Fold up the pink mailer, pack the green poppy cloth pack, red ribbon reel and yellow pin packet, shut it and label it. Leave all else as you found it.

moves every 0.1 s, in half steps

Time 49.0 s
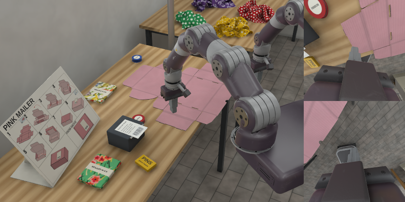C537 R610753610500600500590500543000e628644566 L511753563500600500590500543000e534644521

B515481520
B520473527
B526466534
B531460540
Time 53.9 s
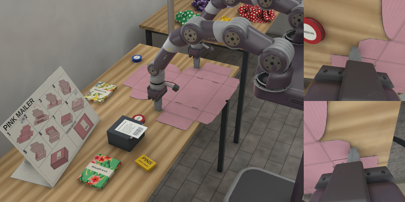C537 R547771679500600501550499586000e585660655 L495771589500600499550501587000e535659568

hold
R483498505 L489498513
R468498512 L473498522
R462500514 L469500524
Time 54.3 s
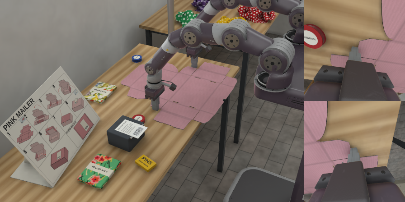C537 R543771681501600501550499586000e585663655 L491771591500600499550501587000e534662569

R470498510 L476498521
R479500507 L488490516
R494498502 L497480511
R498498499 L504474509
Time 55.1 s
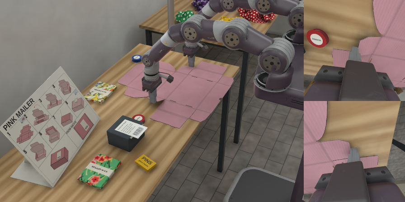C537 R540771683501600501550499586000e584666655 L489762595500600500550500587000e535658570

L516468523513500493500
L520470528518500489500
L524472535520500489500
L530476544520500489500
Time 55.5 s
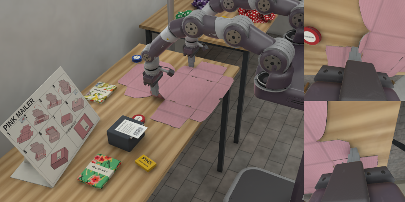C537 R540771683500600501550499586000e584667655 L493756601506599511550487586000e535653569

L533482549518500489500
L535486557
L539498562
R502498499 L539516562493500504500
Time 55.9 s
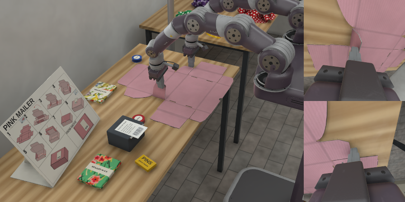C537 R540771682500600501550499586000e584666655 L500755614510598517549481585000e538652573

L536532559482500511500
L528548544477500514500
L518556530477500514500
L510550514486500510500
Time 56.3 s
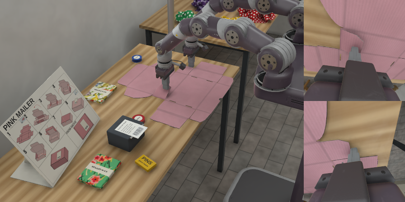C537 R540771683500600500550500586000e584666655 L505765623501600500550499586000e544662584

L505540505
R498498494 L504526499
R498498492 L501514498
L501514498
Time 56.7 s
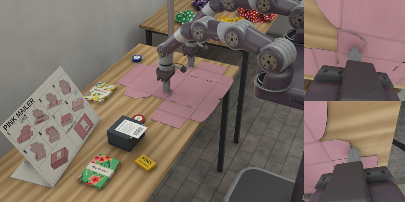C537 R540771682500600501550499586000e584666655 L505768623500600500550500586000e545667586

hold
hold
R498492492
R498482492
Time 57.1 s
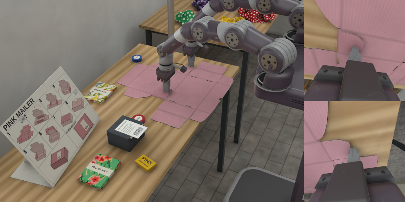C537 R540770682500600501550499586000e584666655 L505768623500600500550500586000e545668586

R497474490
R495470489
R494468485
R491468482496500501500
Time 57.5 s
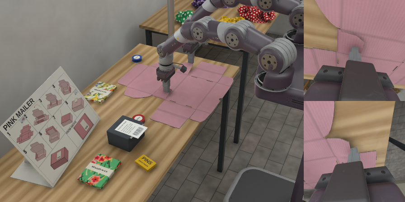C537 R539764681500600501550499586000e584661654 L505768623500600500550500586000e545668586

R490468478493500504500
R487468474489500505500
R484472469484500508500
R480474462480500511500
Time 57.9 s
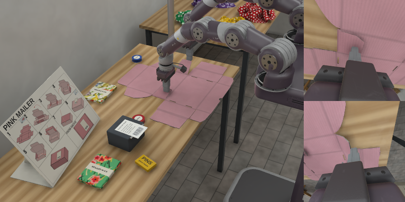C537 R537757676495600493550509586000e585655653 L505768623500600500550500586000e545668586

R475478453478500512500
R471478450482500511500
R467488443489500505500
R463500437496500501500
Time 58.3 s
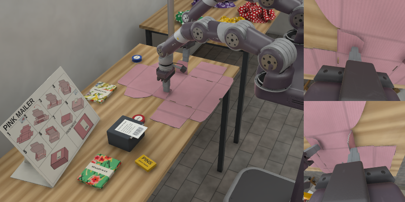C537 R530753665490598483549520585000e584653651 L505768623500600500550500586000e545668586

R463518437509500496500
R466534441520500489500
R473550453523500486500
R482558470522500488500
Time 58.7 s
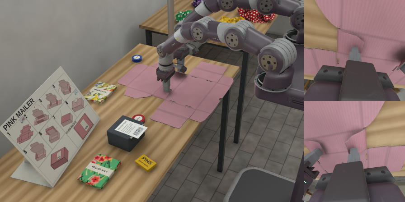C537 R524760655496600494550507586000e577659640 L505768623500600500550500586000e545668586

R492554484514500492500
R496538493 L501510498
R500502500 L500494494
R506466507 L499470488
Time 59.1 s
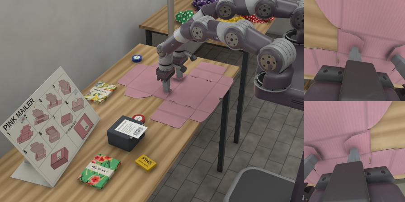C537 R523767653500600500550500586000e575667636 L505768623500600500550500586000e545667586

R520428513 L498430476
R539404517 L502402460
R567402518 L515398436
R587416519 L526410415
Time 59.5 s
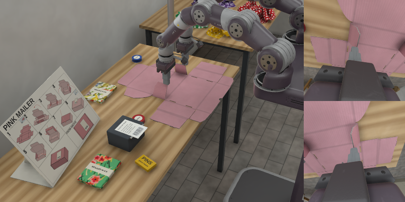C537 R532749657499600500550500586000e580646638 L506749613499600501550500586000e546647581

R607446514 L539440401
R620470510 L548466390
R626492507 L555490387
R627504504 L559502386
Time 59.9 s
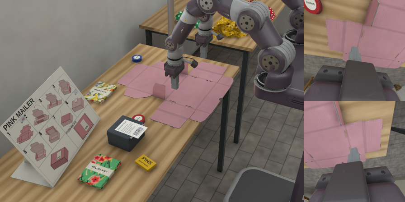C537 R556743659499600500550500587000e592629641 L516744591499600501550500586000e549629569

R627514502 L562512387
R626522499 L562520389
R610534494 L558534404
R589542492 L553542424
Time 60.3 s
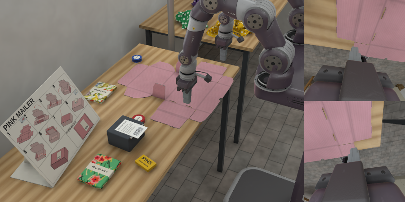C537 R581749658499600500550500587000e600625645 L528749569500600501550500586000e550625559

R562536492 L538536449
R536522495 L524522471
R518510497 L512510484
hold
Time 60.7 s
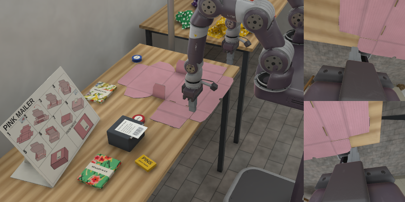C537 R587753658500600500550500587000e601628648 L533753564500600500550500587000e548628557

hold
hold
R500516500 L500516500
R500536500 L500536500
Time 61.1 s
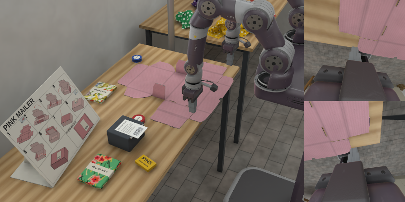C537 R587755658500600500550500587000e601629649 L533755564500600500550500587000e547629557

R501552498 L501554502
R501558496 L502558501
R501550496 L502548501
R501532498 L502532499
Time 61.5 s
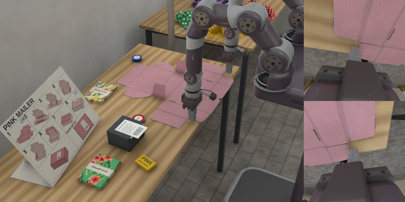C537 R587767657500600500550500587000e596639651 L532767565500600500550500587000e543639560

R501520498 L502522499
R501516498 L502516499
R502514499 L502514499
R500512500 L502514499
